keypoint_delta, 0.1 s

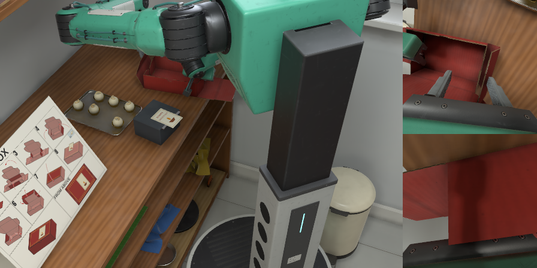R 4 1162 1530, 18 75 64, -96 -1 28, 1. L -190 1062 1545, 20 98 -6, -94 21 25, 72. Base. Camera 1999, 0 69 72, 100 1 0

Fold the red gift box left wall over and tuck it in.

R502511499497496506506496503 L502501500504498499495501501 B500500500
